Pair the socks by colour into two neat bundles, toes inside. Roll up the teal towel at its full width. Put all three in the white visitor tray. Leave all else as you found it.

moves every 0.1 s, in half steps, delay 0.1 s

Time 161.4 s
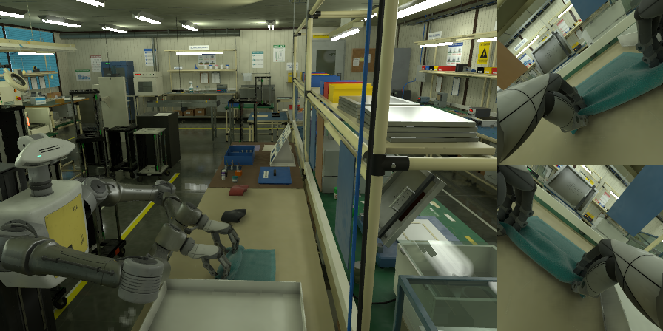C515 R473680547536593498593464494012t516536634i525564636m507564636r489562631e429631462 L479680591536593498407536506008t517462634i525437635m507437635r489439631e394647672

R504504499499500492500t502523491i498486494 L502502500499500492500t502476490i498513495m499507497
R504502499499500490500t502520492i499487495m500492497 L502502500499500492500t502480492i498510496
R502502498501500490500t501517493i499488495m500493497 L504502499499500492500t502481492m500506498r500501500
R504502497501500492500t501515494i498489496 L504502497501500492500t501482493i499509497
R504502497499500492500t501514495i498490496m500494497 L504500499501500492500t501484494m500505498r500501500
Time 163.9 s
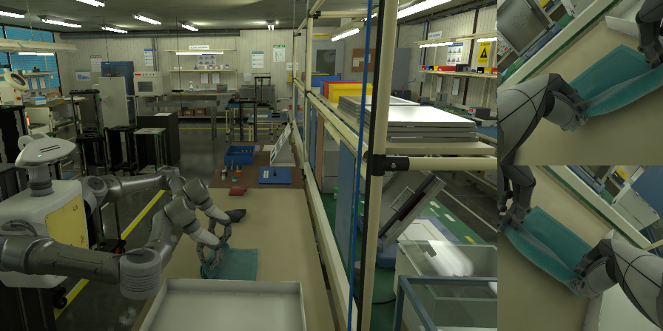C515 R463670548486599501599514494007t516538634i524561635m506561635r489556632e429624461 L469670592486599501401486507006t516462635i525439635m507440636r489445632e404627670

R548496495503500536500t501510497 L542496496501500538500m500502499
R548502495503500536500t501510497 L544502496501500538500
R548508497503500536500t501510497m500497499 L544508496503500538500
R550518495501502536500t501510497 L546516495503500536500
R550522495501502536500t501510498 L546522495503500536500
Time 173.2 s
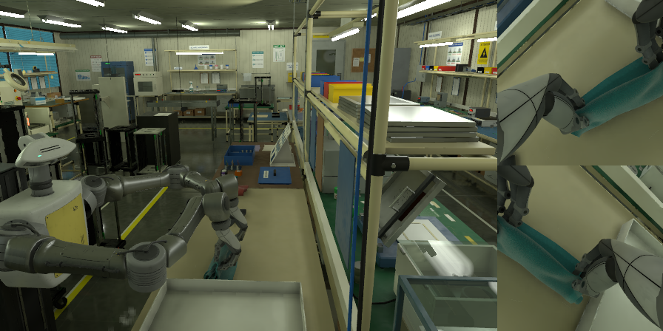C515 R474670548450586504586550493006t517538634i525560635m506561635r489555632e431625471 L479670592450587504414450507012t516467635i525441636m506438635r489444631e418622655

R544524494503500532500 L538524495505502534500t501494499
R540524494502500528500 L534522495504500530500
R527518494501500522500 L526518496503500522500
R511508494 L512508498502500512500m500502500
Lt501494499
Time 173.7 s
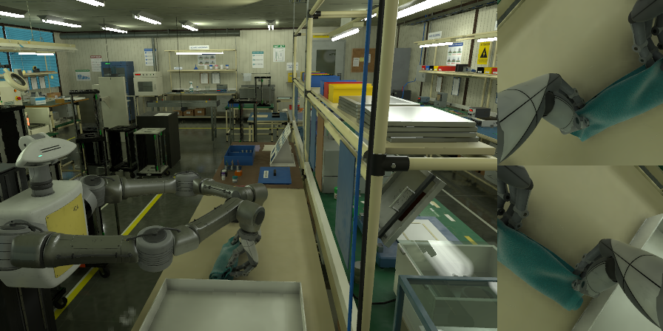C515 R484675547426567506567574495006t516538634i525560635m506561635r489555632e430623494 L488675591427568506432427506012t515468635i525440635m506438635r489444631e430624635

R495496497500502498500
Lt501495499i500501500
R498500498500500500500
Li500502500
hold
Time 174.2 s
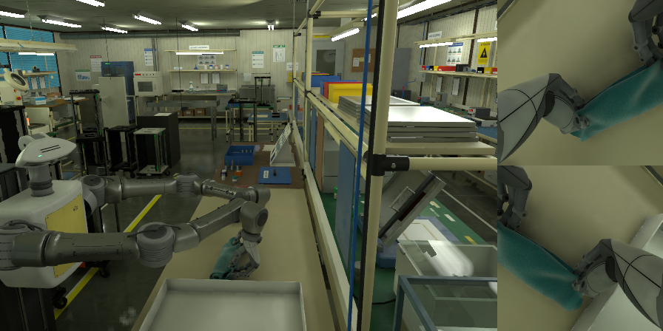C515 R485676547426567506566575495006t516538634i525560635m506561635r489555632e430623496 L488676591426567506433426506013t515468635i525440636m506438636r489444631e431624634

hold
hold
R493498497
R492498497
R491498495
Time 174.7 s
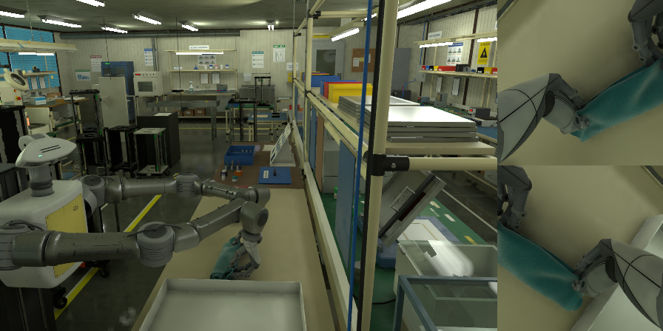C515 R485676547426567506567574495006t516538634i525560635m506561635r489555632e430623496 L488676591426567506433426506013t515468635i525440636m506438636r489444631e431624634

hold
hold
hold
R496486499500500498500t500499501i500502501m500502501r500503501 L498486498500500498500t500497500i500499500m501500500r500497501
R498472498499500496500t497483503i501519504m501518503r500517504 L498472498499500496500t498512502i501482503m501483503r500485504
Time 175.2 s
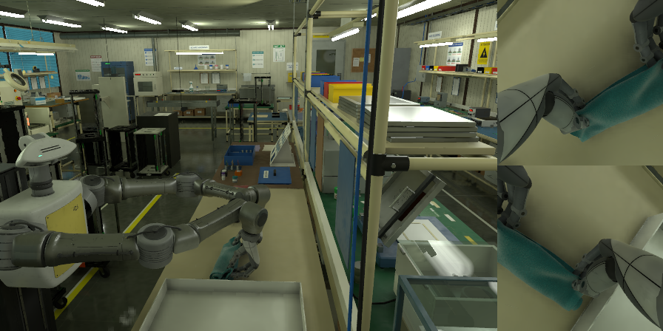C515 R484676547426567506567574494006t516538634i525560635m506561635r489555632e430623495 L488676591426567506433426506013t515468635i525440636m506438636r489444631e431624634

R497464496499500492500t494465502i501537503m500534503r500541503 L500464498501500494500t495531500i501461502m501463502r500461504
R499462496501500490500t493458498i500541499m500545499r500553498 L499462496501500490500t494539498i500458500m500458500r500450499
R503460495499500480500t495467496i499534496e508470469 L505460495499500480500t495531496i499465496m499471498
R506458497498500472500i499519496m500519497e505458453 L508456497498500470500m499482497
R497462496497500464500m500507499r500506498 L500460500497500464500r500492498
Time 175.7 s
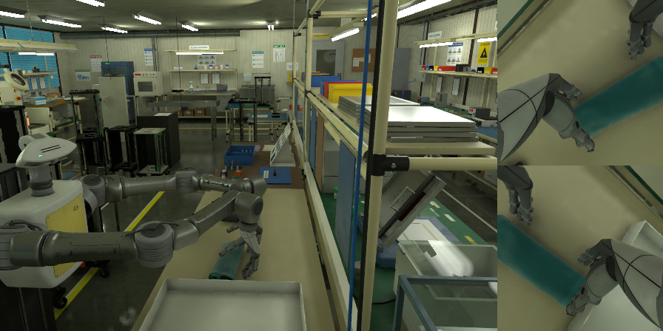C515 R486666547437577505577563493101t509492634i525610636m507610636r489611632e431616486 L490666591437577506423436506101t509509633i525390636m506393637r489391632e429619640

R488472498499500462500m500503499r500502500 L488472500497500462500
R476488499499500462500 L476486501497500462500
R468498501499500462500 L468498501497500462500
R462504501499500462500 L464504501497500462500
R460504502499500462500 L462504501496500460500e450508560
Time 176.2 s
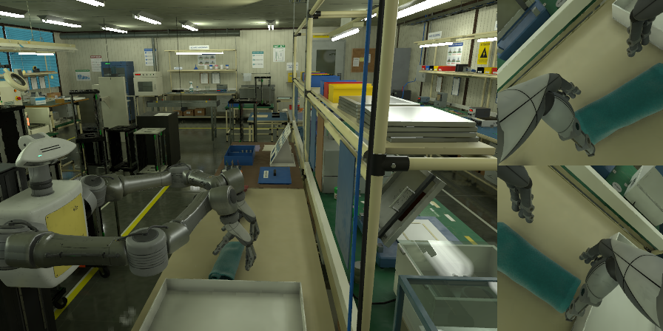C515 R483663547464593503593536492104t509490633i525612635m507612635r489613632e431615471 L487663591464593504407464508104t509510633i525388635m506388636r489387631e420619653

R460504502499500462500 L462504501496500460500e447510556
R462508501497500464500e497508478 L462508501495500464500e452518547
R468522501497500468500 L468522501495500468500e459530536
R474536502499500476500 L474534502496500474500e467538525
R486530500500500486500 L484530500498500486500
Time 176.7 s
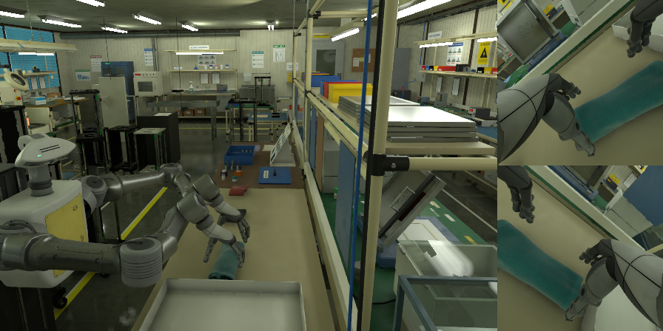C515 R475667548497600500600503491104t509490633i525612635m507613635r489613632e430618462 L479667592496600501400496508104t509510633i525388635m506388636r489387631e407623667

R494510499499500496500
hold
hold
R498498498
hold
R500498500
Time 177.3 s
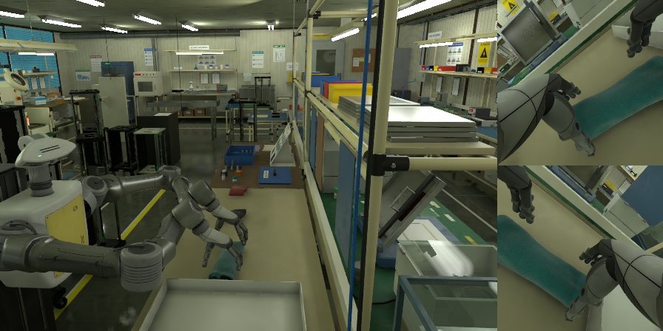C515 R474670548500600500600500491104t509490633i525612635m507613635r489613632e430621462 L478670592500600500400500508104t509510633i525388635m506388636r489387631e404626670

R502498500
hold
hold
hold
R498520498t501505500i500497500m500496500r500496500 L500520498t501494501i500503501m500503500r500503500
R500542498500502500500t501509500i500494500m500492500r500493500 L504540497500502500500t501491501i500507501m500507500r500507500
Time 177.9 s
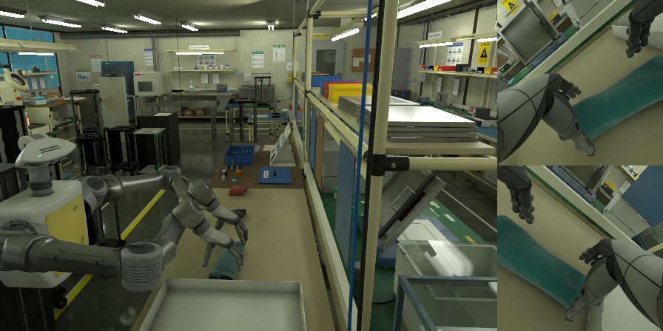C515 R475670548500600500600500491104t509490633i525612635m507613635r489613632e430621462 L478670592500600500400500508104t509510633i525388635m506388636r489387631e404626670

R502552498t502511500i500491500m500489500r500490500 L506550497t502489501i500510501m500510500r500510500
R502542498t502511500i500490500m500489500r500490500 L504542497502502500500t502490500i500510500m500511500r500511500
R500530498t502511500i500490500m500489500r500489500 L502530498t502490500i500508499m500511500r500511500
R498518498t502511500i500489500m500489500r500489500 L500518498t502490500i500508499m500511500r500511500
R498508498500502500500t502511501i500489500m500489500r500489500 L498508498t502490500i500509500m500511500r500511500
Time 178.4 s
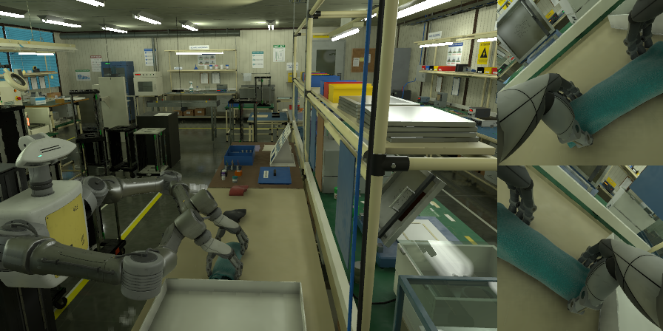C515 R475680548500600500600500491078t511505633i525599635m507598635r489600632e429627463 L480680592500600501400500510078t511495634i525401636m506401636r489401631e404633669

Rt502511501i500489500m500489500r500489500 Lt502490500i500510500m500511500r500511500
Rt502511500i500489500m500489500r500489500 Lt502490500i500512500m500512500r500511500
Rt501509500i500489500m500489500r500489500 Lt502491500i500511500m500512500r500511500
Rt501509500i500489500m500489500r500489500 Lt501491500i500511500m500512500r500511500
Rt501508500i500495500m500495500r500495500 Lt501491500i500511500m500505500r500505500
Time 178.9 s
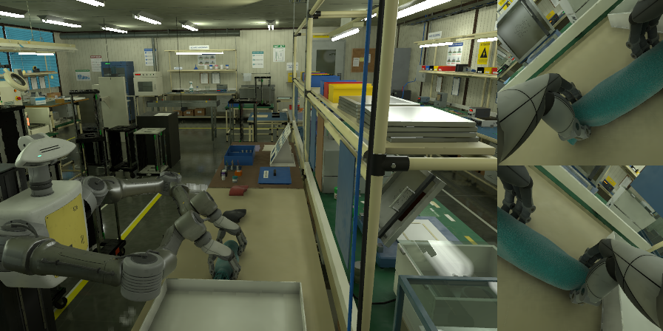C515 R475682548500600500599500490045t514520634i525582635m507581635r489582632e429628463 L480681592500600500400500510049t513482634i525416636m506417635r489418631e404633669

Rt500503500i500495500m500496500r500495500 Lt500497500i500506500m500505500r500505500
Rt501504500 Lt501496500i500505500m500504500
Rt500506499i499496500r500495500 Lt500498500i499502500m500501500r500503500
Rt502519495i499490497m500495498r500494500 Lt501485497i499509498m500503499r500505500
Rt503528492i498484496m500491498 Lt503474493i498515496m500507498r500505500
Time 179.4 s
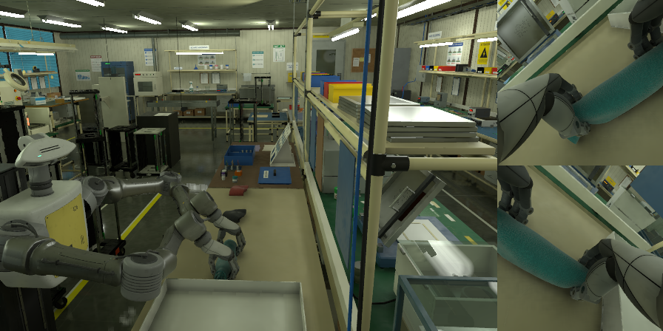C515 R475681548500600500599500490034t514525634i525575636m507575635r489574632e429628463 L480681592500600500400500510037t514477635i525424636m506424635r489425631e404633669

Rt502520494i499488497m500493498r500496500 Lt503473492i499516496m500508498r500505500
Rt500508498i499495499m500496500r500497500 Lt501483495i499510497m500506499r500504500
Rt499503500i500497500r500496500 Lt500491498i500507499r500504500
R498500498t499501500i500498500m500498500 Lt500496499i500504499m500502500
Rt499500501i500498500r500497499 Lt499498500i500503500r500504499
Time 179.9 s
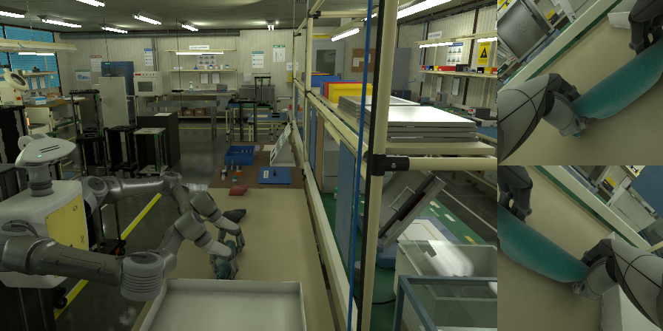C515 R475681548500600500599500490017t516536632i524568634m507570635r489568632e429628463 L480681592500600501400500510020t516466632i524431635m506428634r489430632e404634668

Rt499500500i500498500r500497499 Lt500498500
Rt499499500i500499500m500498500 Lt500499500i500502500
Lt500499500m500501500r500503500
Lt500499500i500501500
R498498498t500500501i499500500 Lt500499500
R498492498e500494498 L498494500
R498470498i500501500e502478498 L498472500
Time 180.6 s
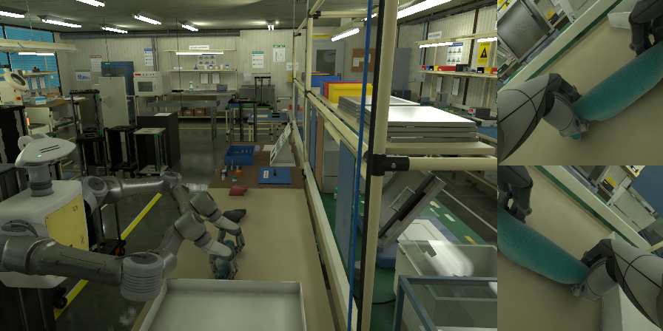C515 R475682548500600500599500490022t515530634i524569635m507569635r489565631e429628463 L480681592500600501400500510026t515471634i525431635m506428635r489432632e404633668

R498444498i501499500r500498500e504464501 L498446498t500498500i500501500
R498422498e504454501 L498422498r500502499
R498410498 L498408498
R498404498 L498404498
R498412498 L498412498500502500500e508450497
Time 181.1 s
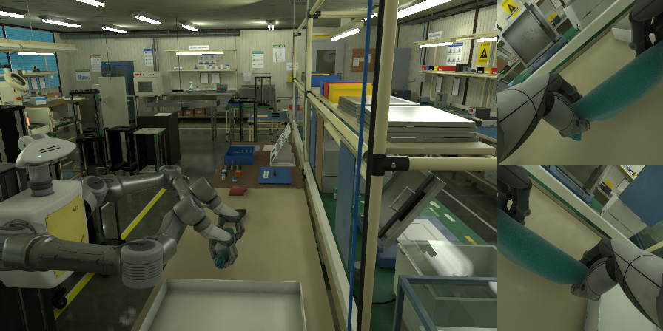C515 R475665548500600500599500490023t515530635i525569635m507569635r489564632e430619463 L480665592500600500400500510027t515473635i525430636m506428635r489433632e405625669

R498444498 L500442498r500502500
R498478498
hold
R500498498
hold
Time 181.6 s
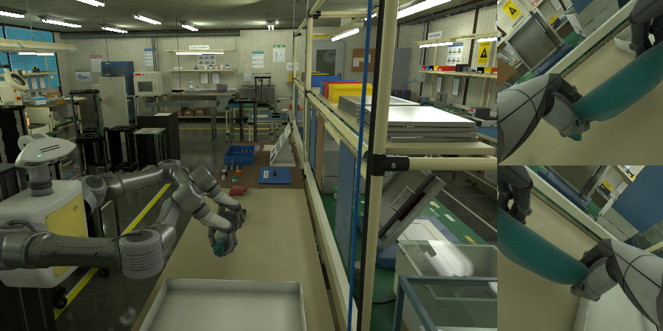C515 R475655548500600500599500490023t515530635i525569635m507569635r489564632e430612463 L480655592500600500401500510027t515473635i525430636m506428635r489434632e406618669

hold
R513498452 L511498452500498500500
R531498405 L527498405
R541500375502498500500e473502397 L537498376
R539500375e468498402 L537498376
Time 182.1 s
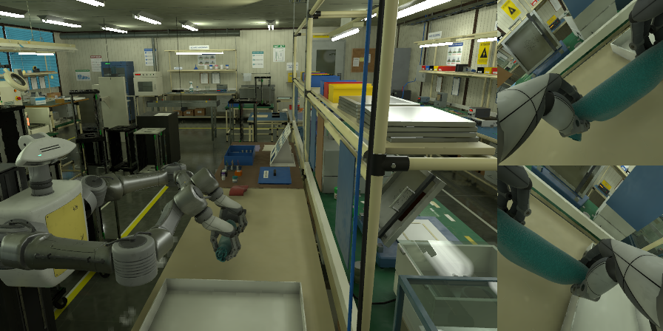C515 R481655533500600500600500490023t515530635i525569635m507569635r489564631e427613450 L485656577499600500400499510027t515473635i525430636m506428635r489434632e417622657

R536498382e467498410 L534496384500498498500e571506401
R534496388 L532496386
R536494386 L532494386
R536502382500498500500 L534500382
R538498381 L536500384500498498500
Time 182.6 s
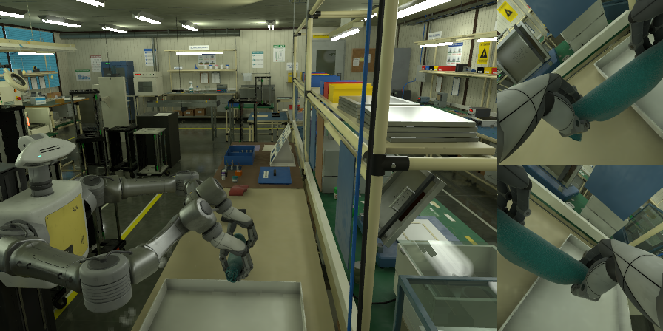C515 R489655505500600500600500491023t515530635i525569635m507569635r489564631e419612432 L493655550499600500400499509027t515473635i525430636m506428635r489434632e431622635

R538498383e461498443 L534498384
R536498386e462494449 L534498384
R536496386500498498500 L534498384
R534500388 L534500388500498498500e510488375
R535504394 L534506396e503492378
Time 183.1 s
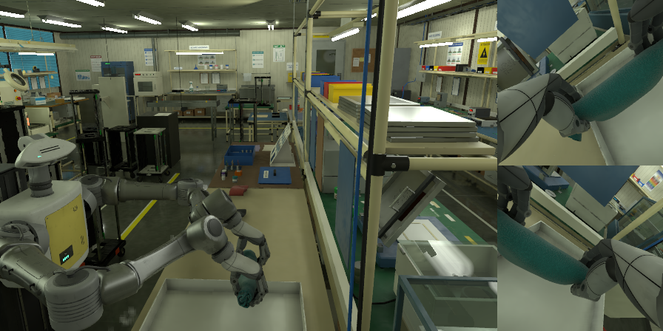C515 R499656475500600500600500493023t515530635i525569635m507569635r489564631e409612417 L502656519499600501400499508027t515473635i525430636m506428635r489434632e439621604

R528522417 L528522417e494504404
R522542444 L522544444
R514562474 L516562473
R507570493 L507574495
R498568502 L499570504
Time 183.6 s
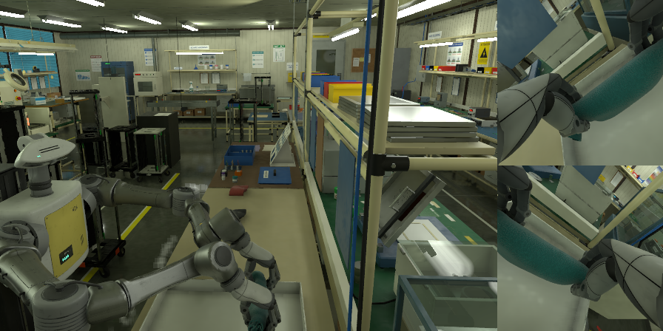C515 R506666458500600501600500493023t515530635i525569635m507569635r489564631e404616412 L508666502499600501400499507027t515473635i525430636m506428635r489434632e438623582

R490558503 L491558505
R484546502 L484548504
R482540503 L482540503e497524505
R486524504 L488524504
R494506503500498500500 L494506503
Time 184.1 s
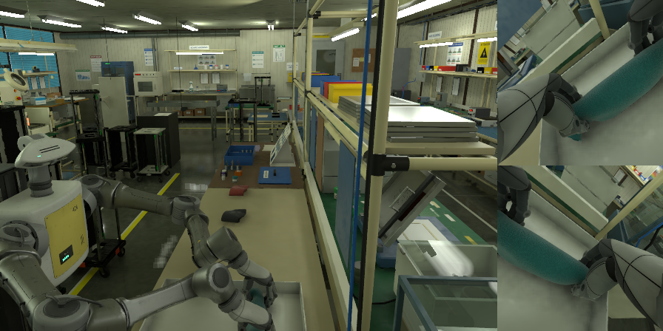C515 R503680459500600500600500493023t515530635i525569635m507569635r489564632e402625411 L506680502500600501400500507027t515473635i525430636m506428635r489434632e437632584

hold
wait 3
R498498502
R499498504
hold
hold
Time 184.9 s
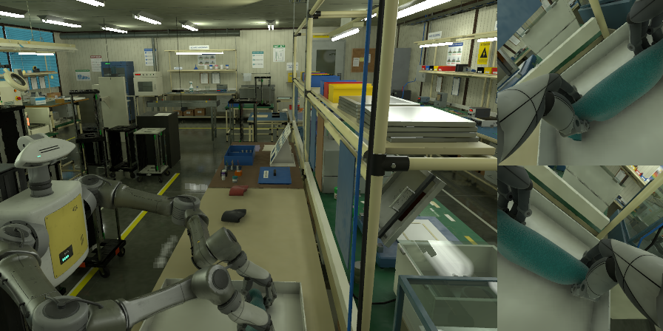C515 R503680459500600500600500494023t515530635i525569635m507569635r489564632e403625411 L506680503500600501400500507027t515473635i525430636m506428635r489434632e437632584

hold
Rt500498500i500503501m500503501r500503501 Lt500501500i500498500m500497501r500497500
Rt497485502i500517503m500517503r500515503 Lt498514501i500483502m500483502r499482502
Rt495470500i500532501m500527502r500538501 Lt495528500i500468501m500469501r500465501
Rt495468498i499534498m500530500r500541498 Lt495530499i500468499m500472501r500462499
Ri499523497m499522498r500529497 Lt497522498i500473497m500480499r500470496
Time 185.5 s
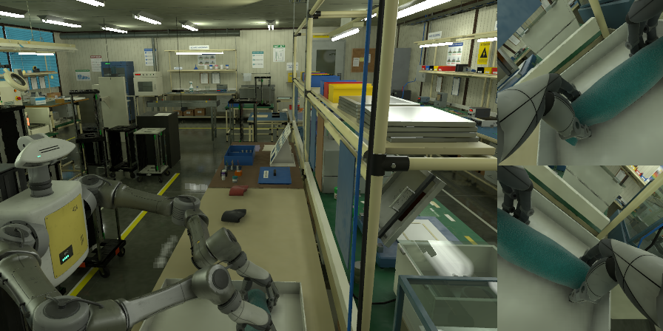C515 R503680459500600500600500494064t512510636i525592638m507589638r489589635e403625411 L506680503500600501400500507068t512491636i525408638m506406637r489409634e437633584

Rm500516497 Li500488498m500489499r500487497
Rm500508499 Lt500503499i500496499m500492498r500497499
Li500501500m500497499
L498496502
Rm500499500 Lm500501500r500501500
hold
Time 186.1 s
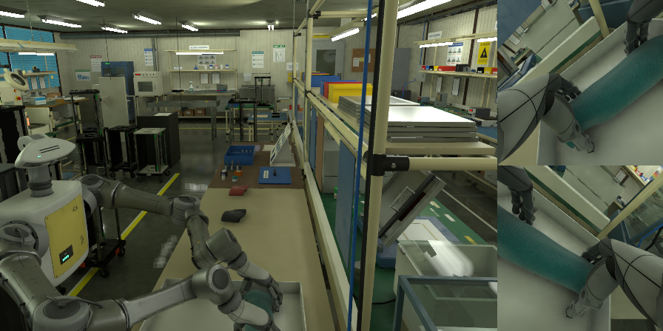C515 R503680459500600500600500494099t509494633i524608635m507609636r489609632e403625411 L506680503500600501400500507099t509506633i525391635m506390635r489390631e437633584

hold
R498490502 L498492502
R498480502 L498480502
R496462503e507476503 L496462503
R496442501 L496442503
R492424503 L492426503
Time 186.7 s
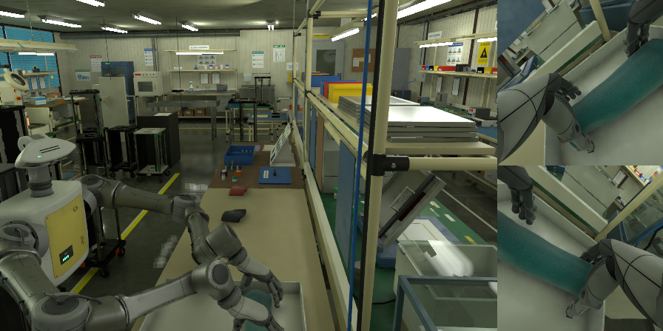C515 R503675459500600500600500494098t509494633i524608635m507608635r489609632e403623411 L506675503500600501400500507099t509506633i525391635m506391635r489391631e438631584

R486416502 L486416502
R478410503 L478410503e504452501
R474404504 L474404504e504444501
R476420503 L476422503
R486458504 L486458502
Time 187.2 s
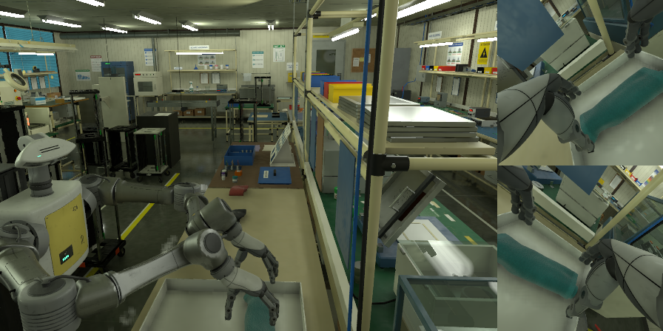C515 R499653459501600501600499494098t509494633i524608635m507608635r489609632e400611408 L502653503500600500400500507099t509506633i525391635m506391635r489391631e439619586

hold
hold
hold
hold
hold
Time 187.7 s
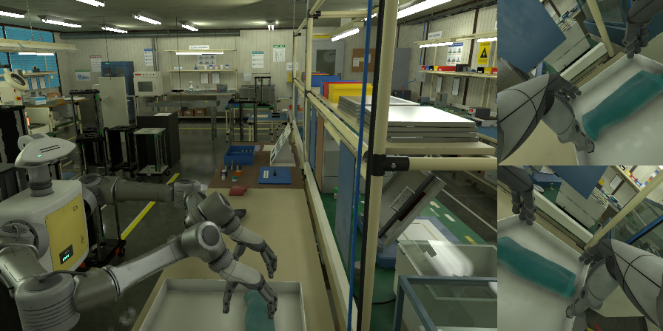C515 R498651459500600501600500494098t509494633i524608635m507608635r489609632e400608408 L501651503500600501400500507099t509506633i525391635m506391635r489391631e439616586

R496496503 L497496507
hold
R496496503
hold
hold
R487498534500490500500 L482498545500508500500r500499500
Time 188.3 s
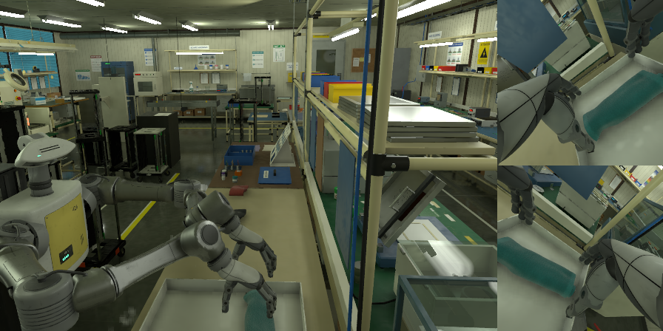C515 R498650459500600501600500494098t509494633i524608635m507608635r489609632e400608408 L501650503500600501400500507099t509506633i525391635m506391635r489391631e439616586

R473498566500480500500t499496500i500503500m500504500r500504500 L468498587500516500500t499504500i500497500m500496501r500496500
R468496587498476500500i500504500 L462498615498518500500e496516628
R468496585498476500500 L462498613498520500500m500497500e486514627
R467500580500476500500 L461498609500520502500e479510620
R469500579502476500500r500501500 L461498607500522502500e471508619
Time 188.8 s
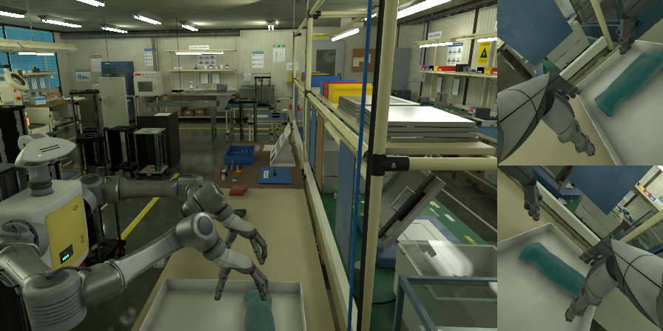C515 R492650476500600500599500511104t509490633i525612635m507612635r489613632e402609410 L493650526501600500402501521104t509510633i525388635m506387636r489387631e438619610

R469496579502474500500e522496523 L461498607500522502500
R468496583500474500500 L461498609500520502500
R468498583500476500500 L461498611500520502500
R469500581500476500500 L461500611500520502500
R469498579500476500500 L461500609500520502500
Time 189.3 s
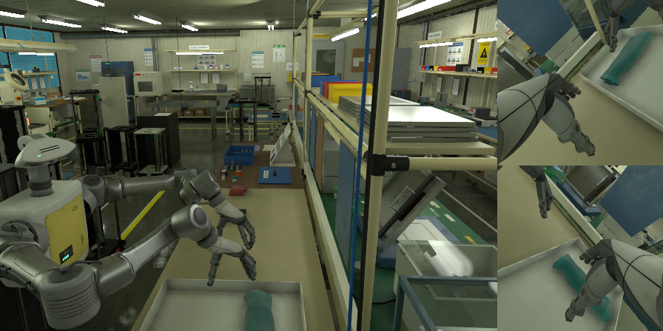C515 R484650497500600500594500533104t509490633i524612635m507612635r489613632e407609416 L484650553501600500408501539104t509510633i525388635m506387635r489387631e428621641

R469498579500474502500 L461498607500520502500
R467498580500474502500 L461498607500522502500
R467498581502476500500 L461498609500522502500
R467498581502476500500 L461498609500520502500
R469498579500476500500e529498546 L461498607500520502500
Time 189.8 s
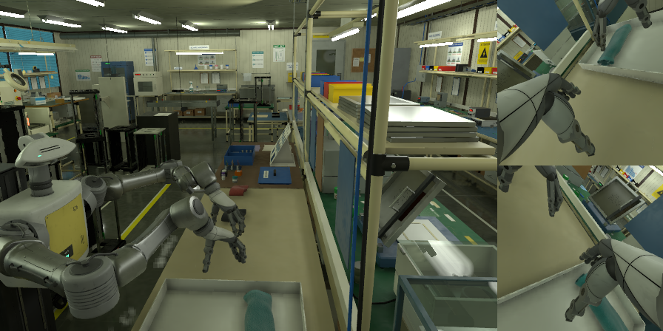C515 R477650518500600500585500553104t509490633i524612635m507612635r489613632e414610424 L475650580500600500416500555104t509510633i525388635m506387635r489387631e409618666

R469498577500476500500e527496545 L461498607500520500500
R469498577502476500500e525500545 L460498605500520500500
R469498577502474500500 L460496605500520502500e409452543
R469498577500474500500 L462496604500520502500
R469496577500476500500 L462496604500520502500
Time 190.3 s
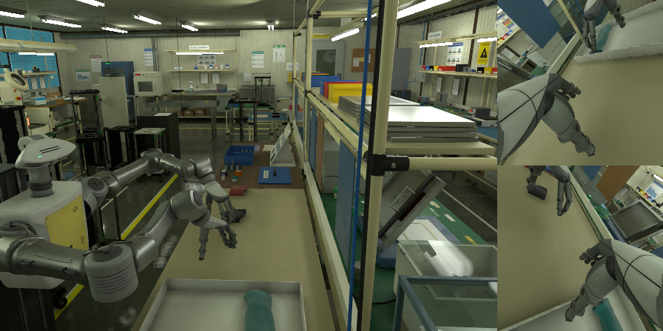C515 R469650540500600500570500571104t509490633i524612635m507612635r489613632e421609436 L465650608500600500428500569104t509510633i525388635m506387635r489387631e383609683

R469500577500476500500 L460500605502520502500
R469500577502476500500 L462498602502520500500
R469498577502476500500 L462496602500520500500
R469498577502476500500 L462496602500520502500
R469498579500476500500 L462496604500520502500
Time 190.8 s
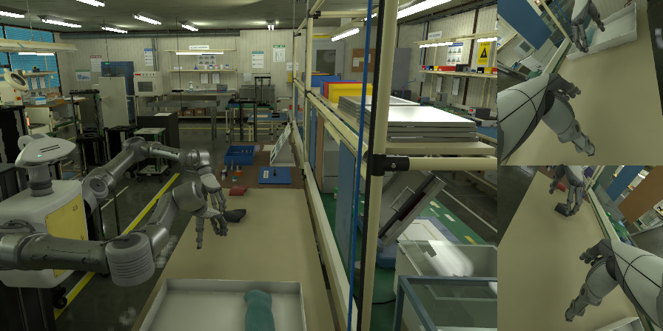C515 R462650560500600500553500585104t509490633i524612635m507612635r489613632e427609451 L456650635501600499442501581104t509510633i525388635m506387635r489387631e362596687

R469498579500476500500 L460498605502520502500
R469498577502476500500 L460498605502520502500
R468498575502476500500 L460498605502520502500
R469498577502474500500 L460500605500520502500
R469498579500474500500 L460500605500520502500
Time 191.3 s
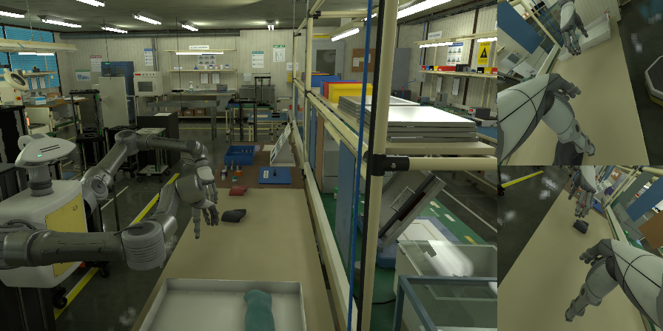C515 R453650583500600500531500595104t509490633i524612635m507612635r489613632e431609473 L446650666501600499459501591104t509510633i525388635m506387635r489387631e352587686

R469498579500476500500 L460500605503520504500
R469498577502476498500e497494579 L460498605503520504500
R467496578502476498500 L460500605502520502500
R466496576502476500500 L460500603500522502500
R467496578502476500500 L460500603503522504500e535532507
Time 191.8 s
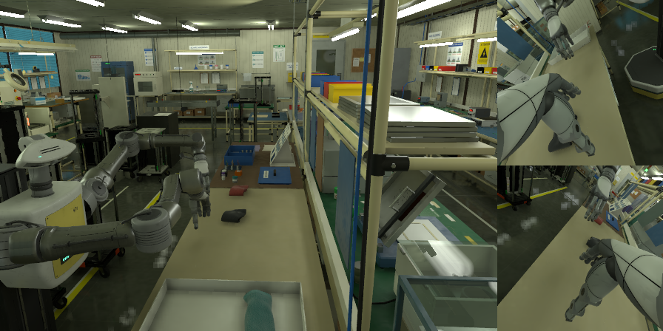C515 R446650602500600499511501599104t509490633i524612635m507612635r489613632e431608489 L437650690502600499474501597104t509510633i525388635m506387635r489387631e353589687

R469500577502476500500 L460500605503520504500
R472498573500478500500 L463500596503518504500
R480498545500486500500 L474502560503512504500
hold
L495498497
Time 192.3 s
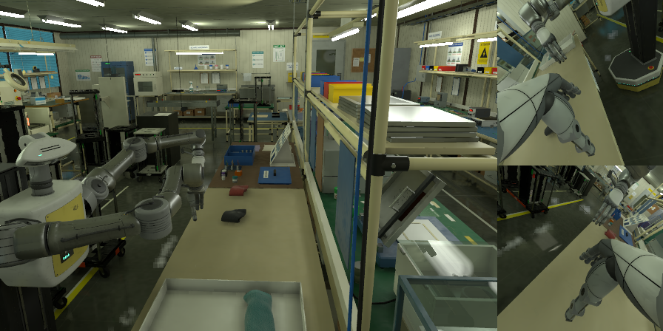C515 R441650619500600499494501600104t509490633i524612635m507612635r489613632e427609508 L430650713501600499488501599104t509510633i525388635m506387635r489387631e360596688

hold
hold
L498500500500500500500
R498500500
R499500496
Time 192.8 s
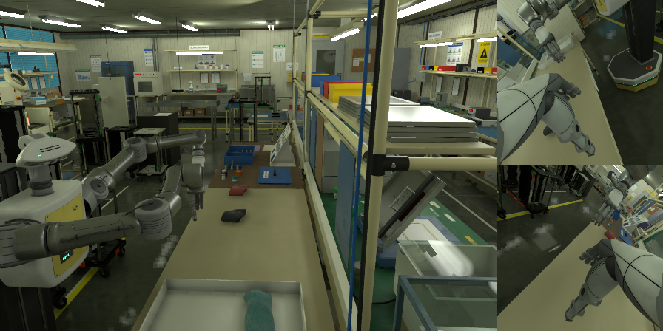C515 R441650619500600500494500600104t509490633i524612635m507612635r489613632e427609508 L430650712500600500488500599104t509510633i525388635m506387635r489387631e361596688

hold
hold
hold
hold
B501504499
B502511497
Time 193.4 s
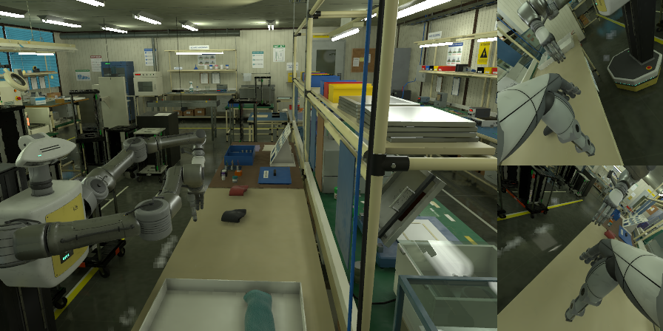C515 R441650619500600500494500600104t509490633i524612635m507612635r489613632e427609508 L430650712500600500488500599104t509510633i525388635m506387635r489387631e361597688

L498500500 B503520495
B504528494
B506536492
B507542490
B508547489
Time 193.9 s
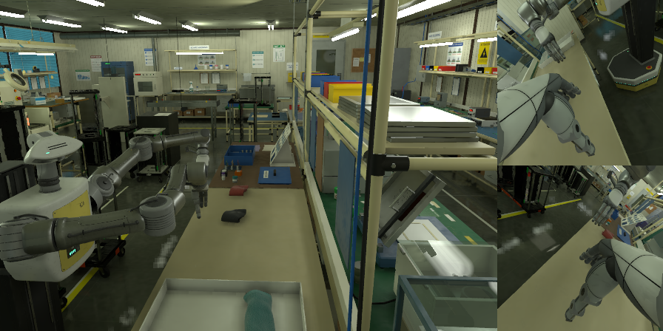C515 R445650628500600500496500600104t509490633i524612635m507612635r489613632e429609517 L436650721500600500490500600104t509510633i525388635m506387635r489387631e367597698

B509552488
B510556487
B510558486
B511560486
B511559486
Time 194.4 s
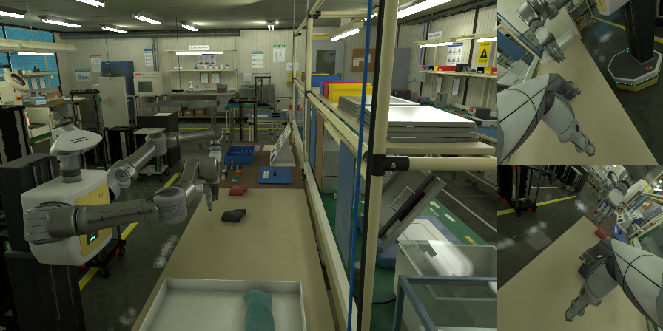C515 R456650648500600500500500600104t509490633i524612635m507612635r489613632e435609539 L451650742500600500495500600104t509510633i525388635m506387635r489387631e380597722

B510558487
R497498496 B509555487
B509552488
B508547489
B507541491
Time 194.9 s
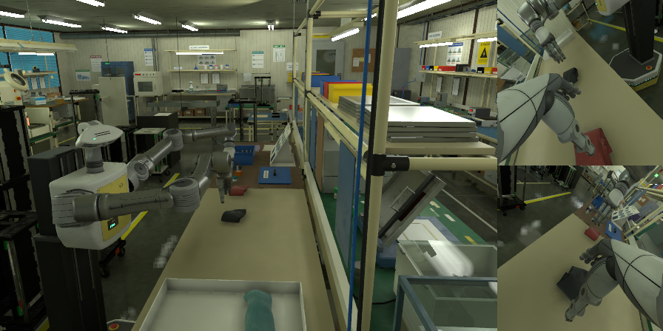C515 R468650671500600500505500600104t509490633i524612635m507612635r489613632e442609562 L468650765500600500499500600104t509510633i525388635m506387635r489387631e396597748

B506534492
B505527494
B503520495
B502511497
hold
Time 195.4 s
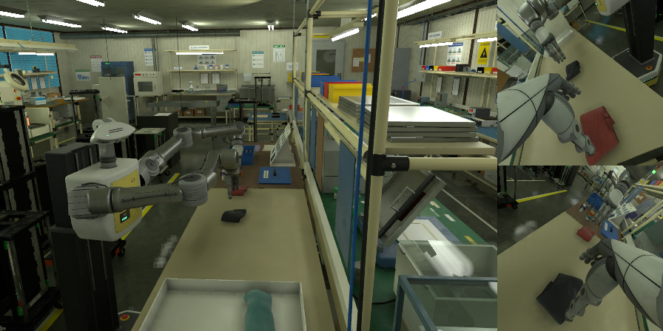C515 R476651683500600500508500600104t509490633i524612635m507612635r489613632e447609575 L478650778500600500502500600104t509510633i525388635m506387635r489387631e406596763

hold
hold
hold
hold
hold
